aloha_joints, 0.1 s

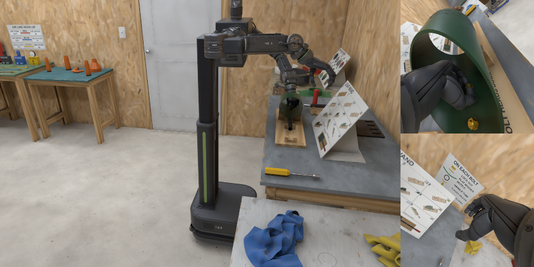R joints 68 101 -67 119 74 -43 28, 461 -437 1251, 21 0 -98, 98 1 21, 45, tips 12 11 105, 18 67 105, 3 68 105, -11 68 102, -23 70 92. L joints 54 45 -98 108 53 -31 -1, 381 69 939, 0 1 -100, -31 95 1, 4, tips 17 -27 89, 16 -50 91, 6 -37 58, -8 -34 53, -18 -33 47. Torso joints 924. Base. Camera 270 -1672 1595, -23 87 -43, 97 24 -3
[0.937, 0.793, -1.706, 1.886, 0.932, -0.550, -0.010, 0.05, 0.017, -0.027, 0.089, 0.016, -0.050, 0.091, 0.006, -0.037, 0.058, -0.008, -0.034, 0.053, -0.018, -0.033, 0.047, 1.188, 1.770, -1.171, 2.086, 1.285, -0.757, 0.484, 0.55, 0.012, 0.011, 0.105, 0.018, 0.067, 0.105, 0.003, 0.068, 0.105, -0.011, 0.068, 0.102, -0.023, 0.070, 0.092, 0.924, 0.000, 0.000, 0.000]

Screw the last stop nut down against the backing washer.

[0.938, 0.792, -1.706, 1.885, 0.933, -0.549, -0.011, 0.00, 0.016, -0.034, 0.088, 0.016, -0.042, 0.088, 0.006, -0.037, 0.058, -0.008, -0.034, 0.052, -0.018, -0.034, 0.047, 1.188, 1.768, -1.171, 2.085, 1.285, -0.758, 0.484, 0.55, 0.012, 0.011, 0.105, 0.018, 0.067, 0.105, 0.003, 0.068, 0.105, -0.011, 0.068, 0.102, -0.023, 0.070, 0.092, 0.924, 0.000, 0.000, 0.000]
